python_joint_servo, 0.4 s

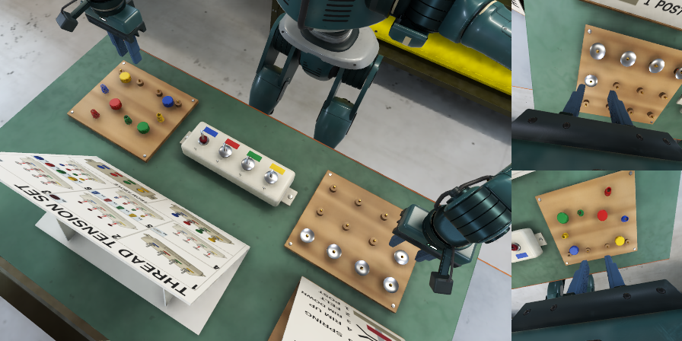R joints 122 64 -113 113 -75 90 -133, 404 -292 149, 0 0 -100, 1 -100 0, 30. L joints 109 70 -112 95 -83 86 -156, 449 409 79, -1 -1 -100, 1 -100 1, 42. Torso joints 360. Base. Camera 734 225 706, -38 -21 -90, -53 85 3
right.servo_j([2.127, 1.108, -1.968, 1.977, -1.310, 1.578, -2.330])
right.gripper.move(0.030)
left.servo_j([1.904, 1.219, -1.952, 1.662, -1.454, 1.500, -2.721])
left.gripper.move(0.042)
torso.move(0.360)
base.move(0.000, 0.000, 0.000)

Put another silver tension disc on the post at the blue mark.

left.servo_j([1.853, 1.237, -1.967, 1.642, -1.483, 1.444, -2.755])
